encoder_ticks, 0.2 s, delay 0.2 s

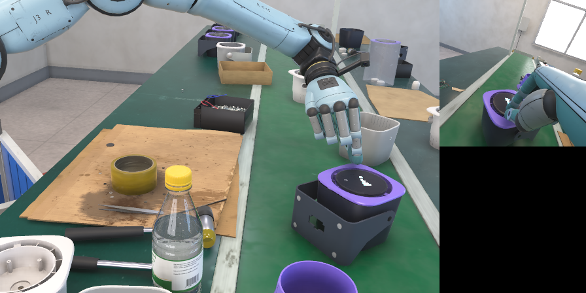R joints -77 30 24 58 -56 92 139, 622 664 127, 47 -2 -88, 63 -70 35, 0, tips 18 50 146, 20 61 149, 7 54 75, -12 51 67, -26 50 61. Camera 1038 7 448, -71 58 -40, 62 79 5
1177,2391,2322,2713,1406,3095,3632,0,18,50,146,20,61,149,7,54,75,-12,51,67,-26,50,61

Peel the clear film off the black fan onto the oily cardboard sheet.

1180,2401,2320,2705,1414,3111,3641,0,27,93,121,34,7,107,7,53,75,-12,51,67,-25,49,61
